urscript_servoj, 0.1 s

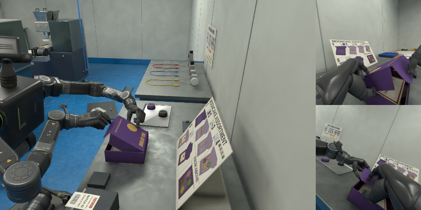R joints 83 33 -81 136 7 -75 92, 461 37 118, 47 46 -75, 77 19 60, 17, tips 15 24 124, 16 69 125, 6 44 74, -10 41 66, -21 39 60. L joints 73 49 -65 92 130 -29 -23, 584 86 89, 0 -77 -63, -75 42 -51, 29, tips 15 -16 124, 15 -76 125, 6 -44 74, -10 -40 66, -21 -39 59. Torso joints 177. Base. Camera 782 -867 656, -7 91 -42, 100 9 2
servoj([1.4536, 0.5697, -1.4138, 2.3769, 0.1271, -1.3061, 1.6015]) # right
rq_move(210) # right
set_thumb([0.015, 0.024, 0.124]) # right
set_index([0.016, 0.069, 0.125]) # right
set_middle([0.006, 0.044, 0.074]) # right
set_ring([-0.010, 0.041, 0.066]) # right
set_little([-0.021, 0.039, 0.060]) # right
servoj([1.2795, 0.8602, -1.1402, 1.6025, 2.2767, -0.5084, -0.3976]) # left
rq_move(179) # left
set_thumb([0.015, -0.016, 0.124]) # left
set_index([0.015, -0.076, 0.125]) # left
set_middle([0.006, -0.044, 0.074]) # left
set_ring([-0.010, -0.040, 0.066]) # left
set_little([-0.021, -0.039, 0.059]) # left
set_torso([0.177])
set_base([0.000, 0.000, 0.0000])

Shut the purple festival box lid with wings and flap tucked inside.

servoj([1.4183, 0.4561, -1.4772, 2.3371, -0.0604, -1.5157, 1.6606]) # right
rq_move(209) # right
set_index([0.015, 0.070, 0.125]) # right
set_middle([0.006, 0.044, 0.075]) # right
set_little([-0.021, 0.039, 0.059]) # right
servoj([1.2721, 0.8571, -1.1389, 1.6014, 2.2750, -0.5056, -0.4086]) # left
rq_move(166) # left
set_thumb([0.008, -0.011, 0.124]) # left
set_index([0.016, -0.075, 0.125]) # left
